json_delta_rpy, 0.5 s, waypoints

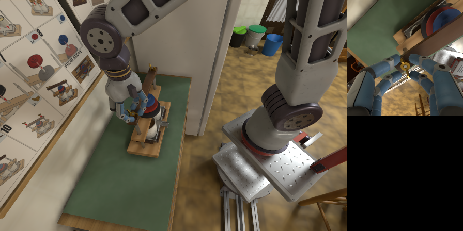R 693 -249 293, 0 0 -100, -97 -26 -1, 14, tips 18 -15 147, 18 15 147, -18 16 147, -18 -15 146. Base. Camera 742 97 688, -31 -53 -79, -86 51 0

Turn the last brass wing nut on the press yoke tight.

{"arm": {"position": {"x": 0.0, "y": 0.1, "z": 0.1}, "rotation": {"roll": 0.3, "pitch": 0.4, "yaw": -33.2}, "grip": 0.09, "thumb": {"thumb_x": 0.0, "thumb_y": 2.0, "thumb_z": -1.0}, "index": {"index_x": 0.0, "index_y": 0.4, "index_z": 0.6}, "middle": {"middle_x": 0.0, "middle_y": -3.0, "middle_z": -1.0}, "ring": {"ring_x": 0.0, "ring_y": -0.2, "ring_z": 0.1}}}
